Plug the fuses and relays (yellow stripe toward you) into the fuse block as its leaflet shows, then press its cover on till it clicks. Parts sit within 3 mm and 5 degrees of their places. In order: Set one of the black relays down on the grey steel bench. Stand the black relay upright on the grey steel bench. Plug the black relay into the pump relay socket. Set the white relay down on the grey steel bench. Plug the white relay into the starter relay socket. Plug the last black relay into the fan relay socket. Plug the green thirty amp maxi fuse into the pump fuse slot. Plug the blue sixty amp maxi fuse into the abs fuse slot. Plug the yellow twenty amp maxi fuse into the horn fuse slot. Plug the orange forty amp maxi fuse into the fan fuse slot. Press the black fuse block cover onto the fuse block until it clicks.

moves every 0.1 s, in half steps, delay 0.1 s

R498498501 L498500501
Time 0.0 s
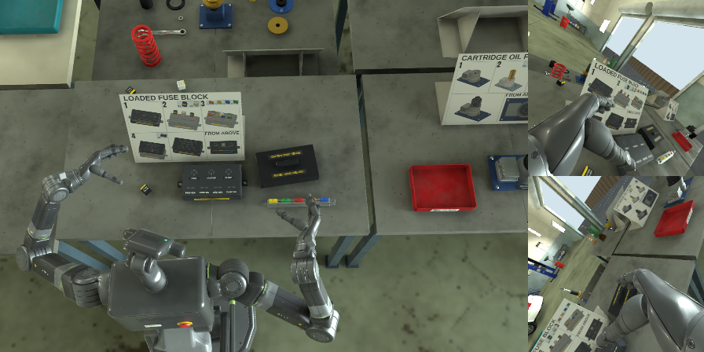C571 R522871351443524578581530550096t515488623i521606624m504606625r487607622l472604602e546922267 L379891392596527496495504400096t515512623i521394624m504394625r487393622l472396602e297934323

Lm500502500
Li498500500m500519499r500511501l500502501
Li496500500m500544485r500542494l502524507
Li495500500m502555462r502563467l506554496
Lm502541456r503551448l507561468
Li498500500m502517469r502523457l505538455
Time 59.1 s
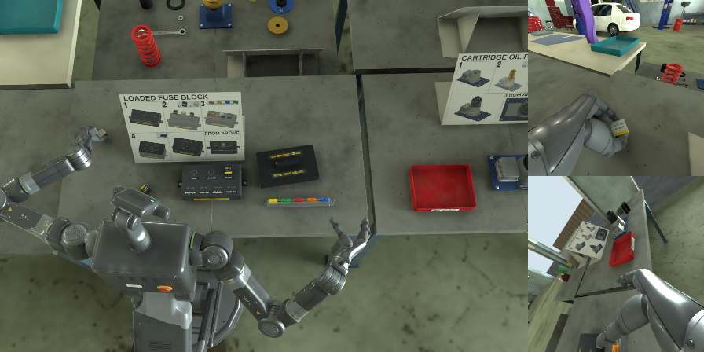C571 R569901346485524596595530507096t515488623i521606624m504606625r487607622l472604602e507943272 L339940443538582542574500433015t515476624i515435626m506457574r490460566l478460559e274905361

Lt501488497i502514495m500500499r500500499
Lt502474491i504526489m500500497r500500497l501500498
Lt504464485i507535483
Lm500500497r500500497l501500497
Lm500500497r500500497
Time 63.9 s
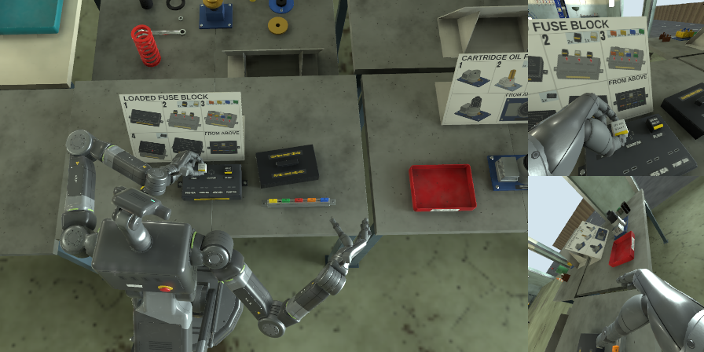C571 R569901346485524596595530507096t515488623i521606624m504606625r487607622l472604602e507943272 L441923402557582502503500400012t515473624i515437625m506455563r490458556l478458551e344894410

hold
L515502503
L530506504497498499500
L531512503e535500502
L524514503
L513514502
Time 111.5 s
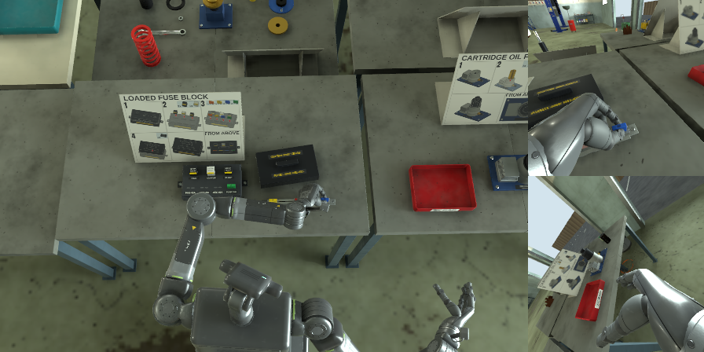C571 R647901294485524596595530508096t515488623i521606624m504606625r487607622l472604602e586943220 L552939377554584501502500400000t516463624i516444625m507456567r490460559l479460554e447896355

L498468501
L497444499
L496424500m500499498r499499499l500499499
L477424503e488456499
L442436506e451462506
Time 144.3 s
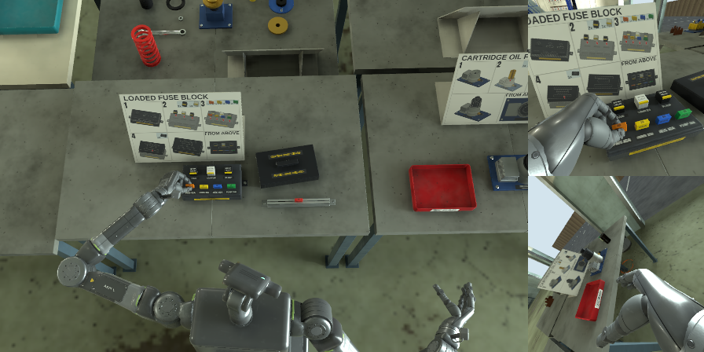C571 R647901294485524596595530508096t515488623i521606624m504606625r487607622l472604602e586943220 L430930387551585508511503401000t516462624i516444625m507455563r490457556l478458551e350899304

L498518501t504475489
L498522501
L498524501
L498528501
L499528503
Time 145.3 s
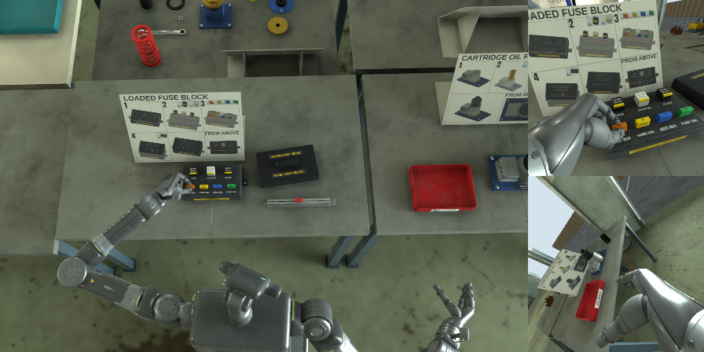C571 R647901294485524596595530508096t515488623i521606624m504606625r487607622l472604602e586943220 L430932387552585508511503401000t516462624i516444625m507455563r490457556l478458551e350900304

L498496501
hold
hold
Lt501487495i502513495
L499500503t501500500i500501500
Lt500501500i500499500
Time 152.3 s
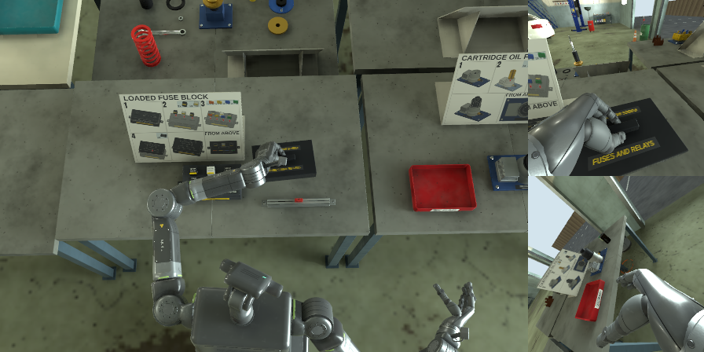C571 R647901294485524596595530508096t515488623i521606624m504606625r487607622l472604602e586943220 L513913407553584509516500401005t515468624i516442626m507455563r490459556l478458551e416889356

L403498448500504500500e401506472
L403500448500506500500e400506463
L403500450498506501500e401508456
L399500457497506499500e403510448
L393502471497506499500e403514439
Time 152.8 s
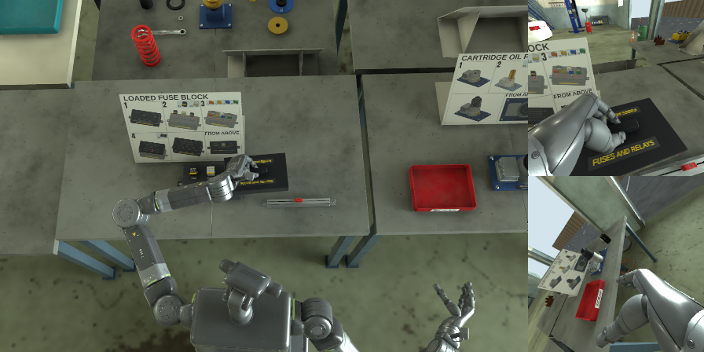C571 R647901294485524596595530508096t515488623i521606624m504606625r487607622l472604602e586943220 L488911394554584507512501401005t515468624i516442626m507455563r490457556l478458551e389889347

L391500488498508501500e409516433
L390500507498508501500e423512433
L395502520500508500500
L405508526500506500500
L424518523500506500500
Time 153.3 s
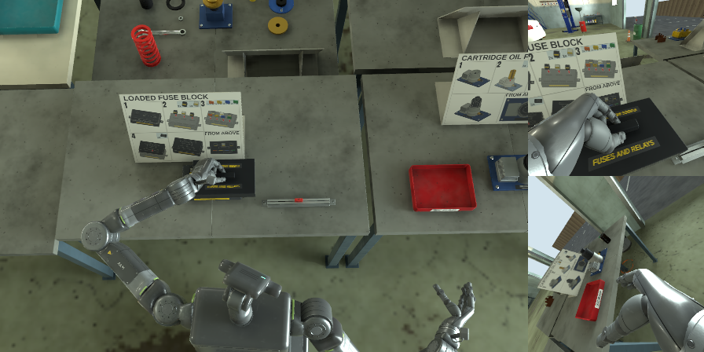C571 R647901294485524596595530508096t515488623i521606624m504606625r487607622l472604602e586943220 L459912392554584503506500400005t515468624i516442626m507455563r490457556l478458551e366893330

L455526513
L481528506
L496520502
hold
hold
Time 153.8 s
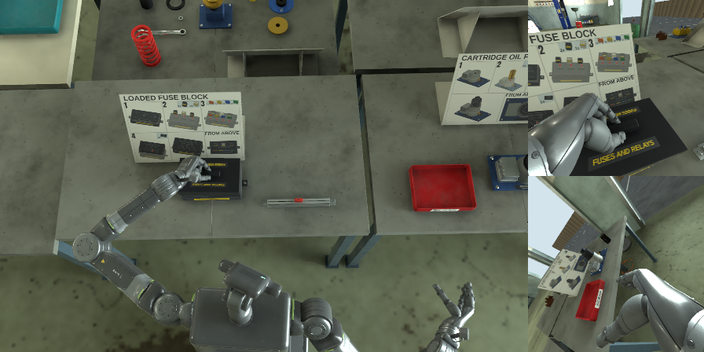C571 R646901294485524596595530508096t515488623i521606624m504606625r487607622l472604602e586943220 L448918395554584502503500400005t515468624i516442626m507455563r490457556l478458551e361897323

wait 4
L501498502
hold
hold
hold
L498508501497498499500
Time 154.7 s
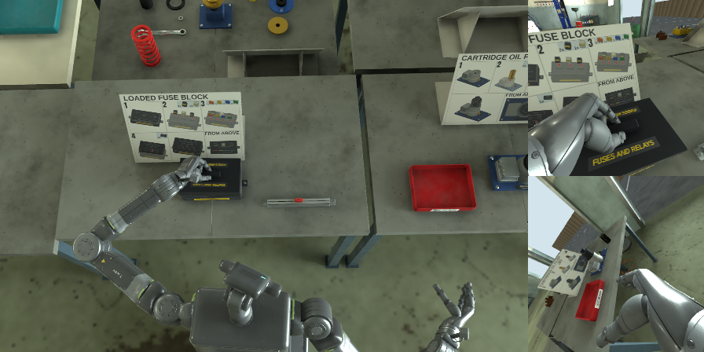C571 R647901294485524596595530508096t515488623i521606624m504606625r487607622l472604602e586943220 L449918395554584502503500400005t515468624i516442626m507455563r490457556l478458551e361897323

L499516503497494499500
L499516503
L498512501
L498514501
L498512501
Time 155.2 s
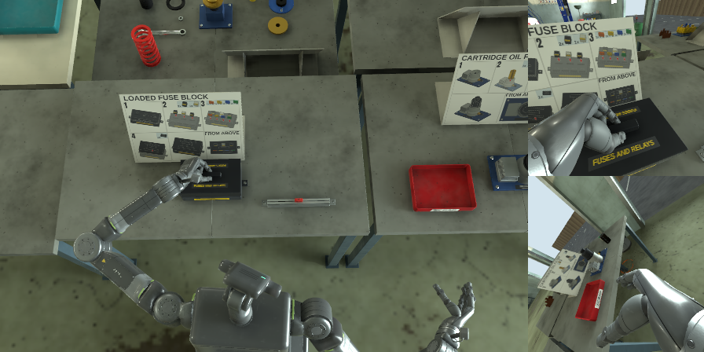C571 R647901294485524596595530508096t515488623i521606624m504606625r487607622l472604602e586943220 L449921395554584502506499400005t515468624i516442626m507455563r490457556l478458551e361898323

L498508501
Lt505473489
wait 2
L500506500t506462482i508537479
L500512500t507459478i509540475
L500518500t507457477i509542474
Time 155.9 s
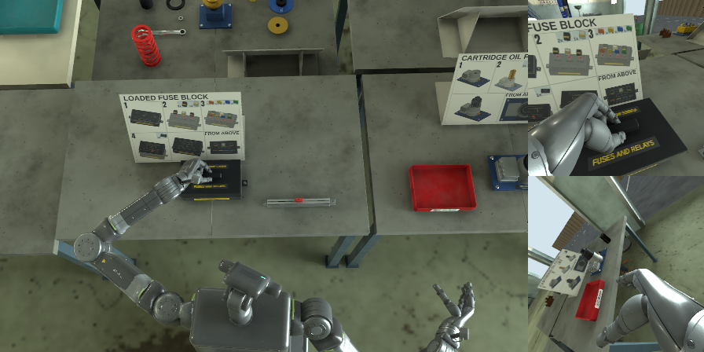C571 R646901294485524596595530508096t515488623i521606624m504606625r487607622l472604602e586943220 L449923395554584503506500400005t515468624i516442626m507455563r490457556l478458551e361899323

L501522502
L501528502
L501532502i509542473
Lt505458477i509543472
hold
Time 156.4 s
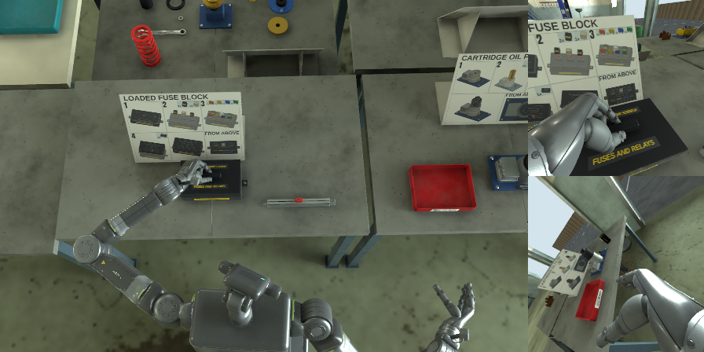C571 R646901294485524596595530508096t515488623i521606624m504606625r487607622l472604602e586943220 L448924395555583504506501400004t516467624i516442626m507455563r490457556l478458551e360900322

L503518501
L503508501e502492504
L503500501
L501496502
L501496502
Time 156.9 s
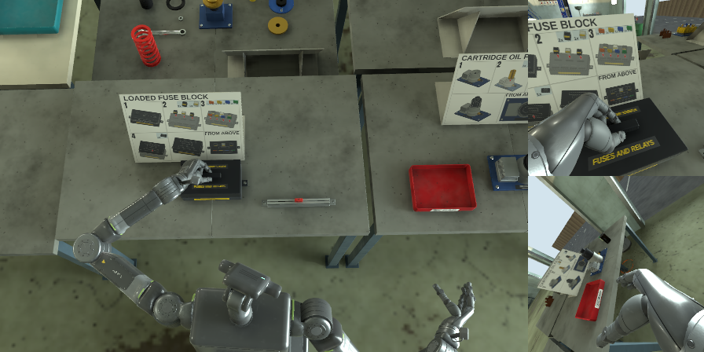C571 R646901294485524596595530508096t515488623i521606624m504606625r487607622l472604602e586943220 L448923395554584503506500400004t515467624i516442626m507455563r490457556l478458551e361899323

hold
L501496502
hold
Lt505467485i507534482
L501498502t501488497i502513496
Lt500501500i500499500
Li500499500
L500498500t501501499i500498499
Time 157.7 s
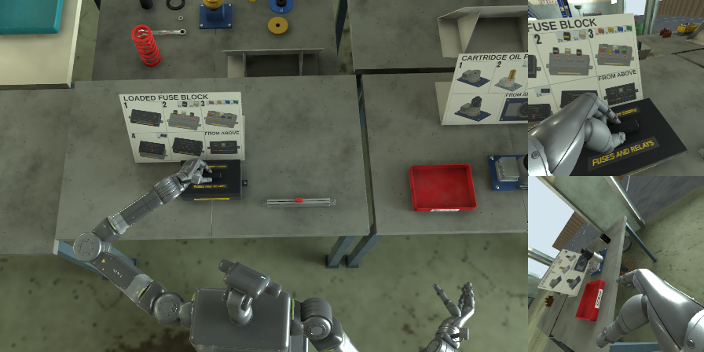C571 R646901294485524596595530508096t515488623i521606624m504606625r487607622l472604602e586943220 L449923395554584503506499400007t514469624i515440626m507455563r490457556l478458551e361898323

L498496501t501501499i500498499
L498492501t501504500i500494500m500500502r500501501l500501501
L498476501t500509500i499489499r501503503
L496454502t500513501i500486500m500501507r500502506l500501503
L487432498t500516501i500485500m500501504l501502506
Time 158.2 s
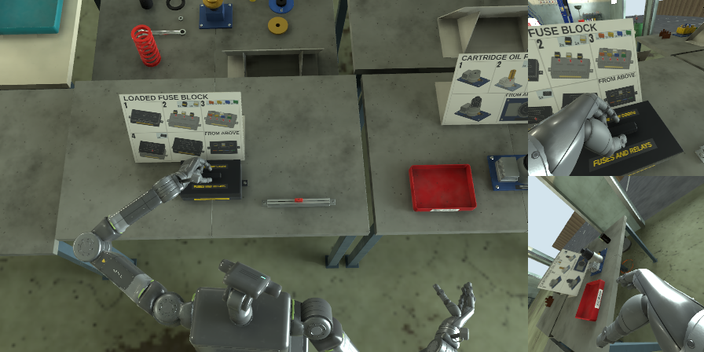C571 R646901294485524596595530508096t515488623i521606624m504606625r487607622l472604602e586943220 L449919395554584502506499400018t515476624i515431625m507455564r490460558l478459552e361898324

L476418490t500512500i500488500m500501508r500500503
L456414481r500500502l500500503
L438422474r500500502l500500502
L435434472r500500502e474480457
L444446476m500500501r500500502
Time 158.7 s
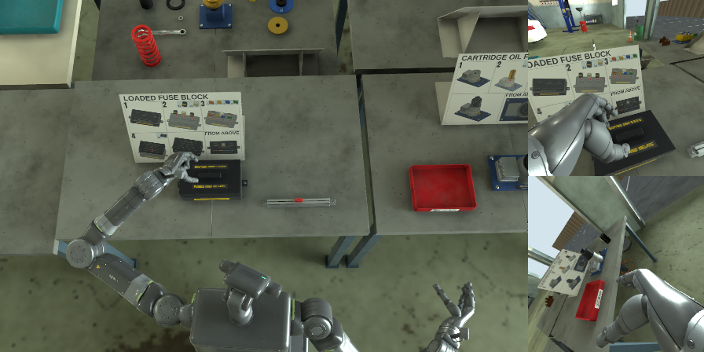C571 R647901294485524596595530508096t515488623i521606624m504606625r487607622l472604602e586943220 L438897390554584503506500400038t515490624i515416625m507457573r490460563l478460558e358891319

L459460483r500500502l501500501
L472476490r500500502
L486488496
hold
hold
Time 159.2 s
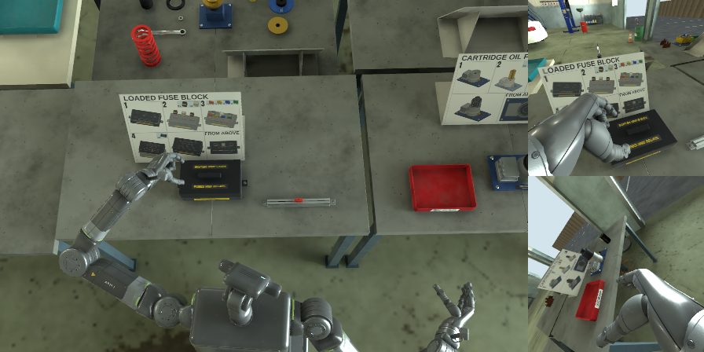C571 R646901294485524596595530508096t515488623i521606624m504606625r487607622l472604602e586943220 L430890386554584503506499400039t515490624i515416625m507457574r490460566l479461560e355889313

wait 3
L499502503
hold
hold
L499500503
hold
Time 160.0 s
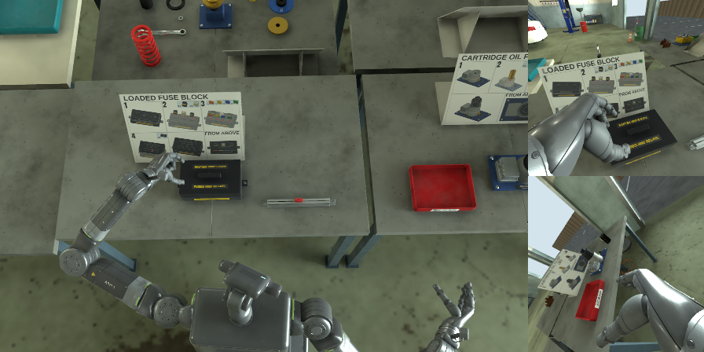C571 R646901294485524596595530508096t515488623i521606624m504606625r487607622l472604602e586943220 L430890386554584502506499400039t515490624i515416625m507457574r490460566l479461560e355889313

hold
L499500503
hold
hold
hold
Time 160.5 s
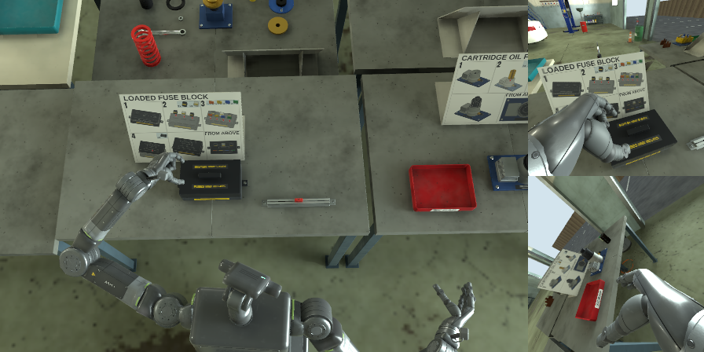C571 R646901294485524596595530508096t515488623i521606624m504606625r487607622l472604602e586943220 L430890386554584502506499400039t515490624i515416625m507457574r490460566l479461560e355889313

done
